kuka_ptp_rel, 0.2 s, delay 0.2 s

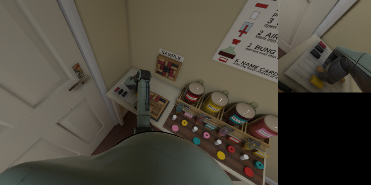R joints -20 22 90 22 -86 -57, 606 275 36, 15 -12 -98, 22 97 -8, 10, tips 19 36 149, 21 78 150, 8 52 89, -13 48 79. Torso joints 552. Base. Head 21 55. Camera 97 26 802, 54 21 -82, 36 -93 0

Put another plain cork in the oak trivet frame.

PTP_REL {A1 -0.02, A2 -0.11, A3 0.04, A4 -0.01, A5 0.07, A6 -0.01}
GRIP(9.9)
